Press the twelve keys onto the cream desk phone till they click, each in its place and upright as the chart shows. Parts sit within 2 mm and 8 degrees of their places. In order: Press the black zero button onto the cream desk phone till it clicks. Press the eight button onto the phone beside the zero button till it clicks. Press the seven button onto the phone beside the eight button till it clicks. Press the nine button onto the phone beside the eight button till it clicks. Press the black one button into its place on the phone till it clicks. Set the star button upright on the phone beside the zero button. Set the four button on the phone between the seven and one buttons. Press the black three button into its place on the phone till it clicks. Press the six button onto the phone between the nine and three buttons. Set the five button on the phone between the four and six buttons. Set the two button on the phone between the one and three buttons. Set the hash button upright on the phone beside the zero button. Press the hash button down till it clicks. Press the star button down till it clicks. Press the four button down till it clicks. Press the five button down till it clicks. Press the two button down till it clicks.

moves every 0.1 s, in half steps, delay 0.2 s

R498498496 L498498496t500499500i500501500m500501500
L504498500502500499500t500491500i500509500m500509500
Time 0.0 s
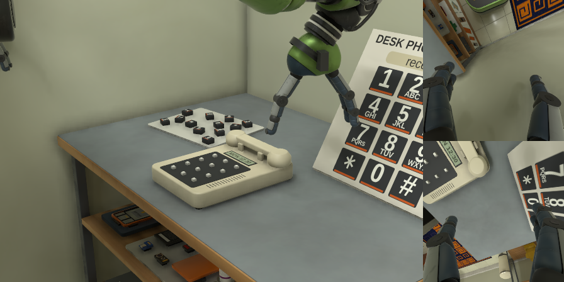C521 R545586505502600503597498524126t500425646i512574647m488574647e506509444 L377570562500600504401500490126t500575645i512426647m488426647e417531479

L514498502t500488500i500512500m500512500
L532496507505502496500t500489500i500511500m500511500
L550494512507502492500t500489500i500511500m500511500
L572492517510502489500t500489500i500511500m500511500
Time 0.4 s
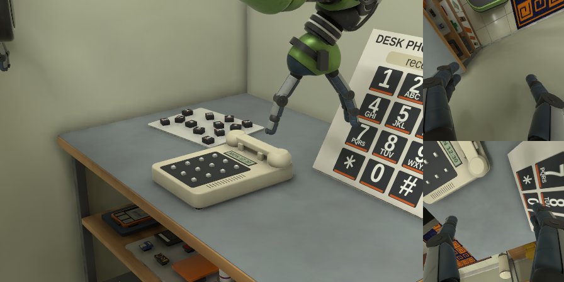C521 R545586505502600502597498524126t500425646i512574647m488574647e506509444 L380570563500600505400501490110t500564646i512437647m488437647e417531479

L589492520513504485500t500489500i500511500m500511500
L607490521516504482500t500489500i500511500m500511500
L619490519517504479500t500489500i500511500m500511500
L631488516519506475500t500489500i500511500m500511500
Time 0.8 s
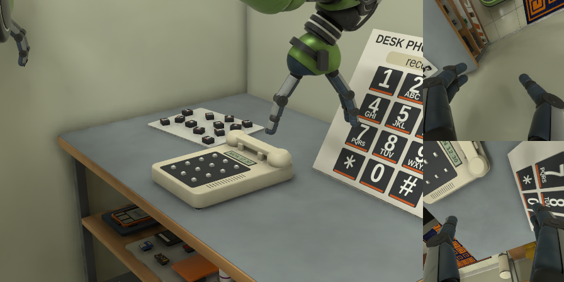C521 R545586505502600502597498523126t500425646i512574647m488574647e506509444 L395569567508599513401509493086t500552646i512449647m488449647e414530477

L639488510519506475500t500499500i500501500m500501500
L645486503521506475500t500490499i500508499m500508499
L648486495522506476500t500496500i500504500m500504500
L647486484522506476500t500490498i500508499m500508499
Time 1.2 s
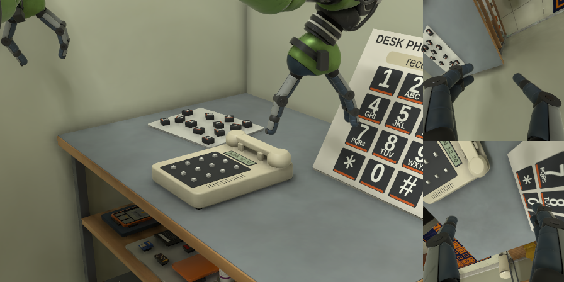C521 R545586505502600502597498523126t500425646i512574647m488574647e506509444 L419567571521595524403522498070t500544646i512457647m488457647e409530475

L647486475522506476500t500478495i500518497m500518497
L643486466521506475500t500501500i500501500m500501500
L636488460521506475500i500496501m500496501
L625490457520506477500
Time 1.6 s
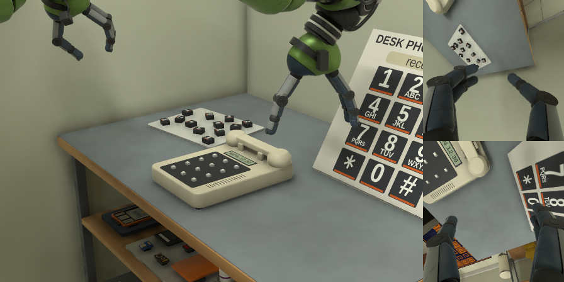C521 R545586505502600502597498523126t500425646i512574647m488574647e506509444 L446565568534587536406535505039t500527643i512471645m488471645e402529474

L614490455518504478500
L600492455516504482500
L585492460513504485500
L564494468510504489500
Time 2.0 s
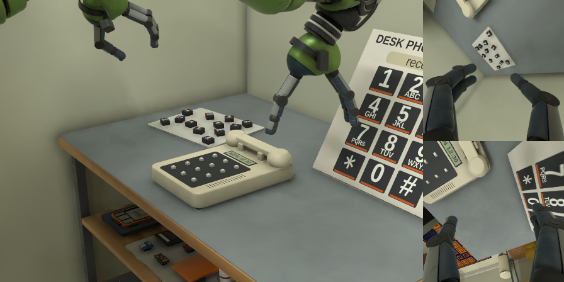C521 R545586505502600502597498523126t500425646i512574647m488574647e506509444 L468563561545578545411545511060t500539645i512462647m488462647e395529478

L546494476507502490500
L525496484
hold
hold
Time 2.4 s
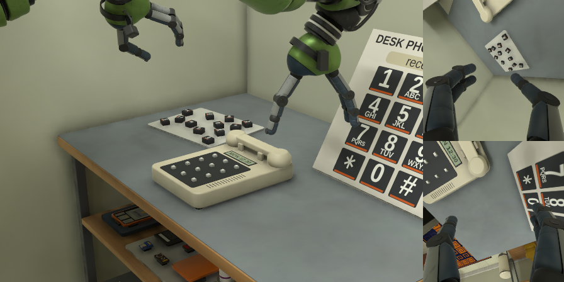C521 R545586505502600502597498523126t500425646i512574647m488574647e506509444 L478562557549573548414549515060t500539645i512462647m488462647e394529481

hold
L499500498
hold
B500501500
B500507498
B500519495
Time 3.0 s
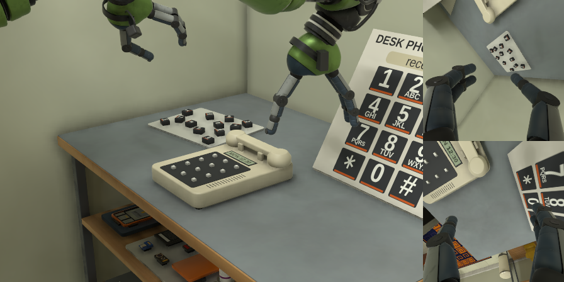C521 R545586505502600502597498523126t500425646i512574647m488574647e506509444 L478562557550572548414549515060t500539645i512462647m488462647e394529482

B499532491
L494502505500500500500 B499542488
L491502509 B499550487
B499555486
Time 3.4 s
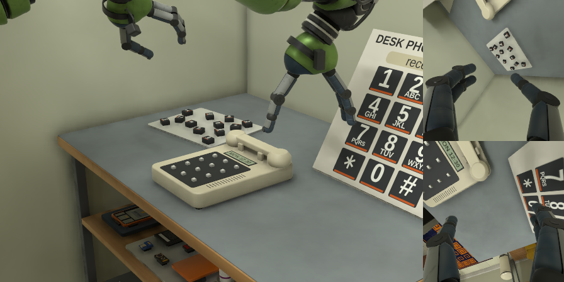C521 R543586508501600503598498522126t500425646i512574647m488574647e503509449 L477562561550572547414549516060t500539645i512462647m488462647e391529488

B499556485
B500553486
B500548488
B500540490
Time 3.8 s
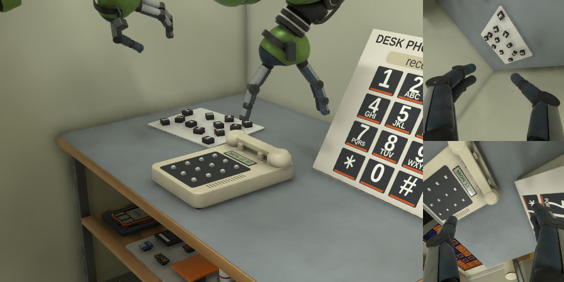C521 R533585526502600502598498517126t500425646i512574647m488574647e490509469 L469562582553572545415549520060t500539645i512462647m488462647e380529515

B500530492
B500517495
hold
hold
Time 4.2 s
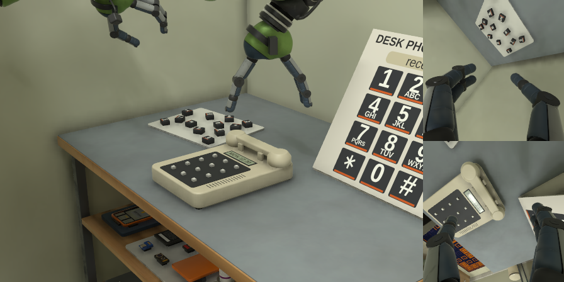C521 R528586538502600502599498515126t500425646i512574647m488574647e484509479 L466562595554573543416549523060t500539645i512462647m488462647e375529528

hold
hold
hold
hold
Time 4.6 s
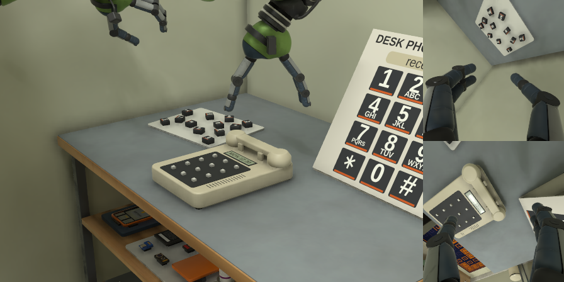C521 R528586536502600503599498514126t500425646i512574647m488574647e484509479 L466562594554572543416549523060t500539645i512462647m488462647e375529527

hold
hold
hold
hold
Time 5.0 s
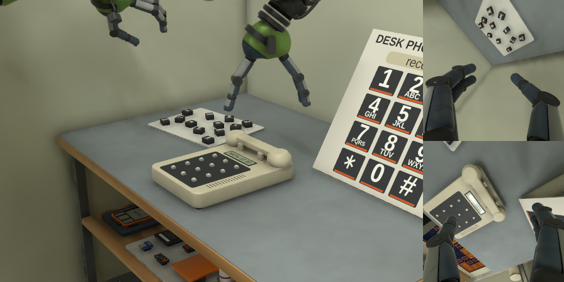C521 R528586537502600502599498514126t500425646i512574647m488574647e484509479 L466562595554572543416549523060t500539645i512462647m488462647e375529527

R503498485505500493500 L502500496498496497500t500493500i500507500m500507500
R506498471510500485500 L504504500493490492500t500488500i500512500m500512500
R512496445514498473500 L509510499488480484500t500488500i500512500m500512500
R516492421515498466500 L513514499483472475500t500488500i500513500m500513500
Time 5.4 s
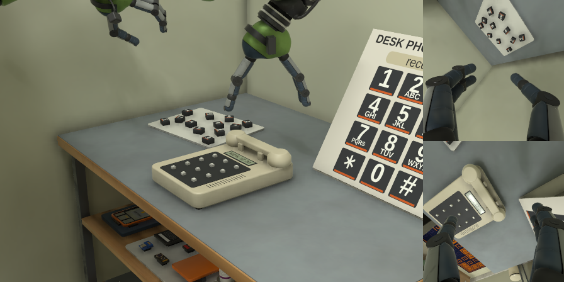C521 R529585536504600504599495514126t500425646i512574647m488574647e481512476 L466562595554572543416550521055t500537645i512464647m488464647e376529528

R524492395514496457500 L520520498476460463500t500496499i500504499m500504499
R529490376511496452500 L525526499465452453500t500486496i500511497m500511497
R536490363509496448500 L531530501451440448500t500498499i500502499m500502499
R538488355506498448500 L534534503436432447500t500488497i500510498m500510498
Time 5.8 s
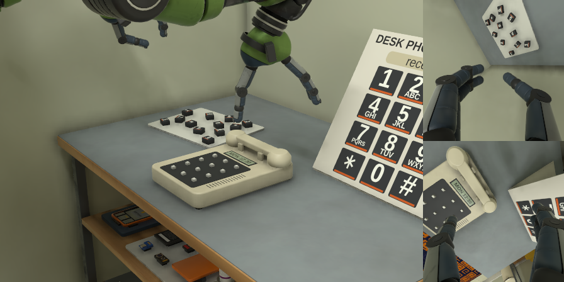C521 R533584522525596513595473515126t500425646i512574647m488574647e467525459 L469565595557568546424565499031t500525645i512476647m488476647e377529527

R540490351503498450500 L537536504424424450500t500503502i500499501m500499501
R541490353500500453500 L540540505416420452500t500495499i500504499m500504499
R540490358498500457500 L544542504414414456500t500505503i500497502m500497502
R538490367497500460500 L545546506411412459500
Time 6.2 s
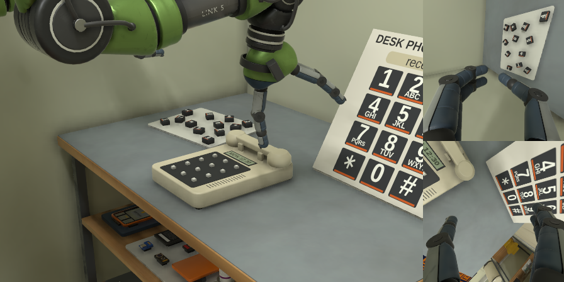C521 R541582496553583519582444514126t500425646i512574647m488574647e450531443 L476572596559566546460573445018t500517644i512482645m488482645e383530528

R532492381497500467500 L547548505412408464500
R528494398496500477500 L548548507411406467500t500502500
R521494425497500490500 L547550505412402473500
R514496448497500499500 L548550507415398478500
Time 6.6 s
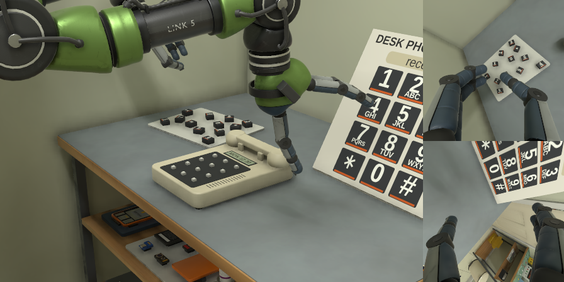C521 R549580473570569519567428515126t500425646i512574647m488574647e440532437 L484580597553575539519534408024t500521646i512480647m488480647e390531532

R510496473 L547552505417394486500
L544552504422392493500
L544550504428392500500
L541550503437394507500
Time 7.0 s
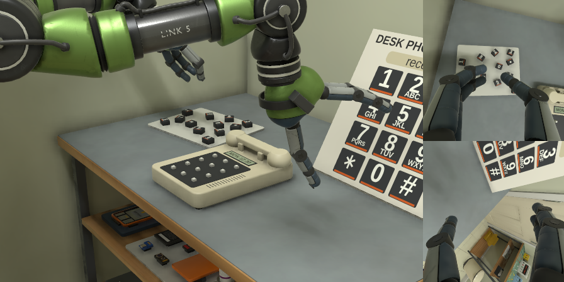C521 R552580465571568518566427516126t500425646i512574647m488574647e440532437 L493590598541587527575484435024t500521645i512480647m488480647e395532537

L539548503447402513500
R497500499 L534546503456412516500
L530542503467428522500
L527540503473442525500
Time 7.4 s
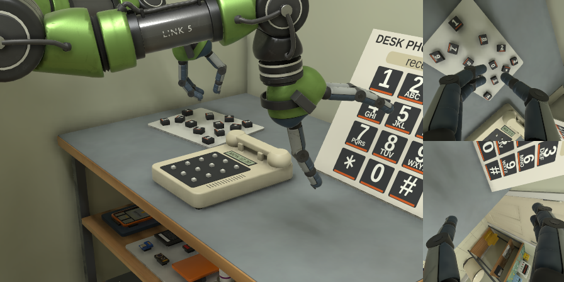C521 R552580465571568518566427516126t500425646i512574647m488574647e440532437 L500600599524596511597476501024t500521645i512480647m488480647e403531543

L520536502478458527500
L513534502484472524500
L504524500490486515500
L499514498495494507500
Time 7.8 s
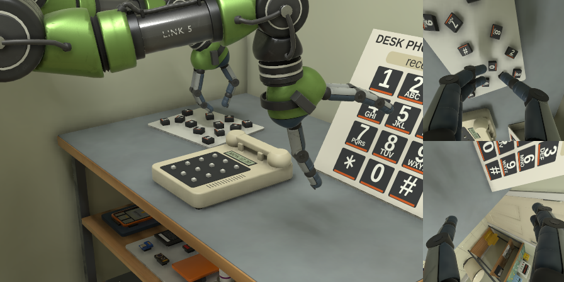C521 R552580465571568518566427516126t500425646i512574647m488574647e440532437 L504607600507600500593494537024t500521645i512480647m488480647e414529550

hold
hold
hold
hold
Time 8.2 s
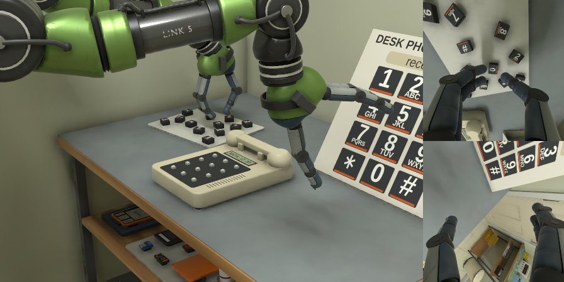C521 R552580465571568518566427516126t500425646i512574647m488574647e440532437 L504610599502600496591500541024t500521645i512480647m488480647e417528551

hold
hold
hold
R496498498
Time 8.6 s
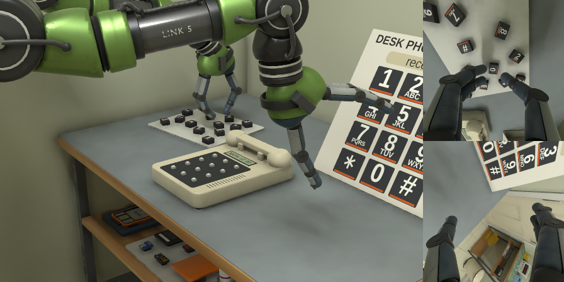C521 R552580465571568518566427516126t500425646i512574647m488574647e440532437 L504610599502600497591500541024t500521645i512480647m488480647e417528551

hold
L497498499
R497498499
hold
hold
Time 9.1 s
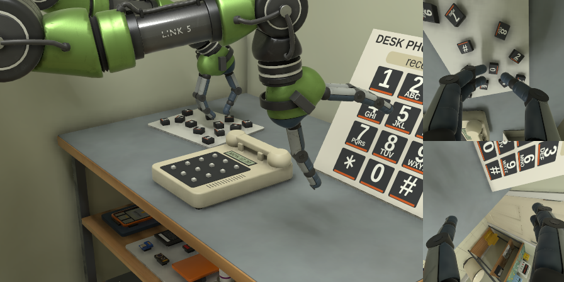C521 R551580464571568518566427516126t500425646i512574647m488574647e440532437 L504610600502600497591500541024t500521645i512480647m488480647e417528551

L499512498500502500500
L498526497
L498530497500502500500
L499524498
L499516498
L497512499t500497501i500505500m500505500
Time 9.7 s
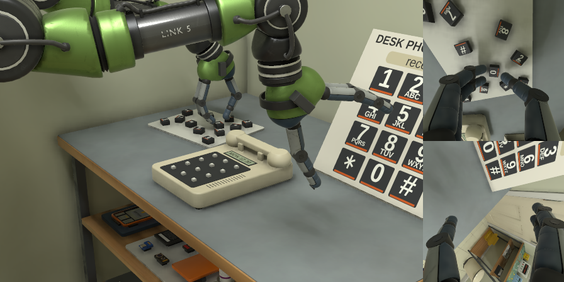C521 R551580464571568518566427516126t500425646i512574647m488574647e439532437 L504614599502600497592500540024t500521645i512480647m488480647e418528552

L497506499t500496501i500506500m500506500
Lt500495500
Lt500494500i500506500m500506500
Lt500498499i500502499m500502499
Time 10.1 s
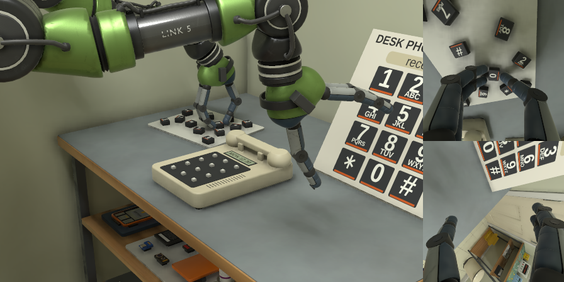C521 R551580464571568518566427516126t500425646i512574647m488574647e439532437 L504616599502600497592500540018t500519646i512484647m488484647e419528552

Lt500495498i500504498m500504498
Lt500492496i500506497m500506497
Lt500490496i500507497m500507497
hold
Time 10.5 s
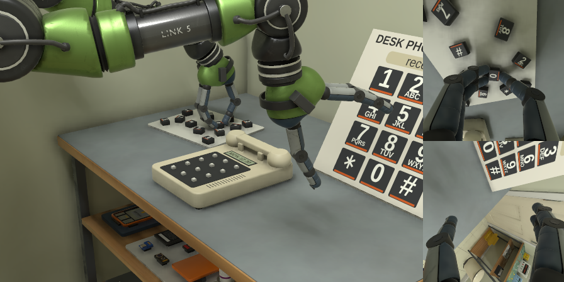C521 R551580464571568518566427516126t500425646i512574647m488574647e439532437 L504616599502600497592500540016t500518646i512485647m488485647e419528552

L499490498m500508497
L498482497502502499500
L496468489502508496500
L492460479505518493500
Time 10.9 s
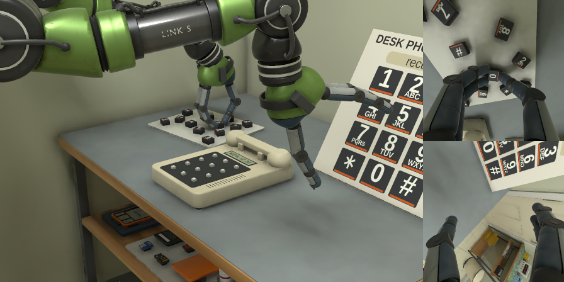C521 R551580464571568518566427516126t500425646i512574647m488574647e439532437 L504616599502600497592500540014t500517645i512485647m488485647e418528552

L490456459509536488500
L485460439511554484500
L479462417515578482500
L476466403519598482500
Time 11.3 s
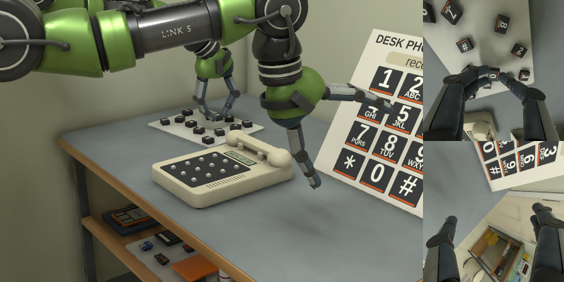C521 R551580464571568518566427516126t500425646i512574647m488574647e439532437 L504609595507600500596494526014t500517645i512485647m488485647e410530546

L475470390523614484500
L475474378524624486500
L474478369524630490500
L473480363522634494500
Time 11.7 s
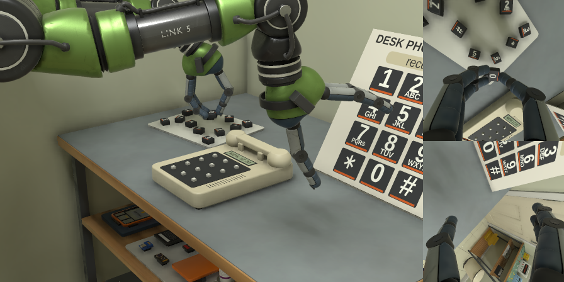C521 R551580464571568518566427516126t500425646i512574647m488574647e440532437 L500604580516598505596485474014t500517645i512485647m488485647e401532541

L474484360522634501500
L472490361520634507500
L474494365520634511500
L475498371518632515500
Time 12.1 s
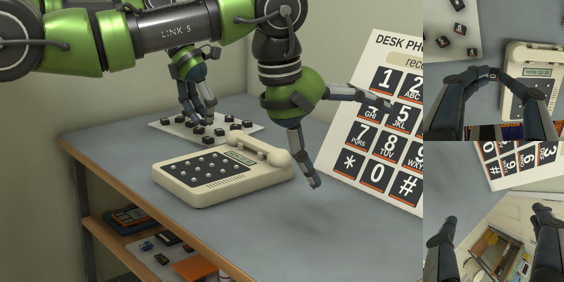C521 R551580464571568518566427516126t500425646i512574647m488574647e440532437 L496600553524597503537494407014t500517645i512485647m488485647e396532538

L478502379516626519500
L476506389515616521500
L481508404511598523500
L483512420509580523500
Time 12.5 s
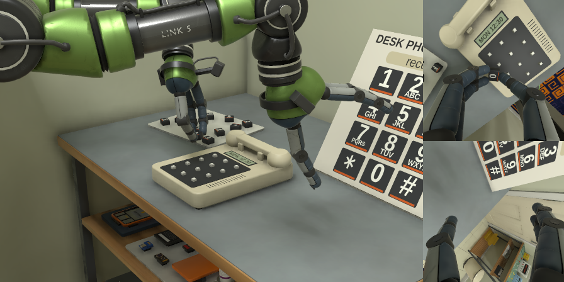C521 R551580464571568518566427516126t500425646i512574647m488574647e440532437 L492600530516599498459505409014t500517645i512485647m488485647e406531538

L489516442507556519500
L491520461505536516500
L495518480503518510500
L497512490
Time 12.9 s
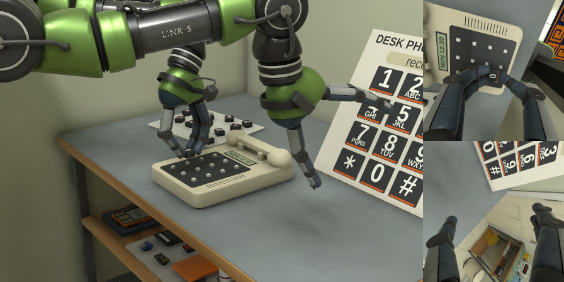C521 R552580464571568518566427516126t500425646i512574647m488574647e440532437 L490602517504600499424503435014t500517645i512485647m488485647e416530536

L497506499
hold
L498500501500500500500
hold
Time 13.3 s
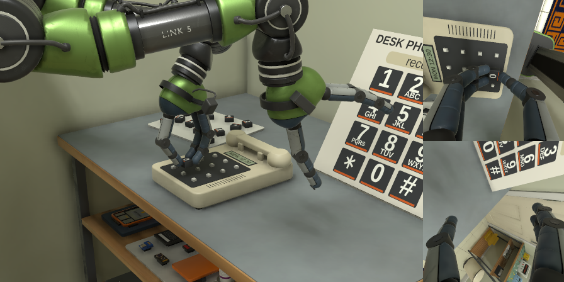C521 R552580464571568518566427516126t500425646i512574647m488574647e440532437 L489605514500600500419500442014t500517645i512485647m488485647e420529535

hold
L493502504501502502500
L489506509
L489510509
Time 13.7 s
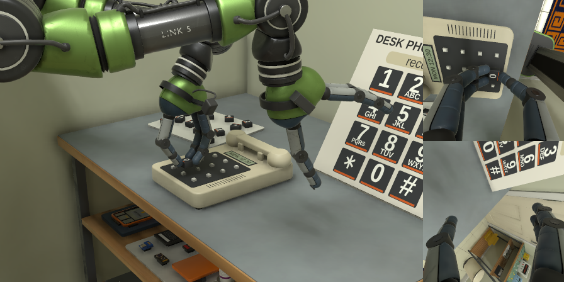C521 R551580464571568518566427516126t500425646i512574647m488574647e440532437 L489605514500600500419500442014t500517645i512485647m488485647e420528535

L491512505
L496514500
L497514499
L497514499
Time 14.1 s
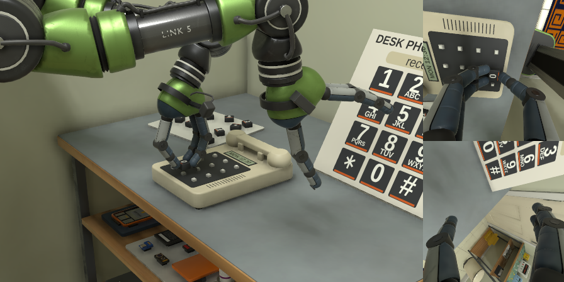C521 R551580464571568518566427516126t500425646i512574647m488574647e440532437 L488607515499600501418500443014t500517645i512485647m488485647e420529535

L497514499
L498514501
L498514501
hold
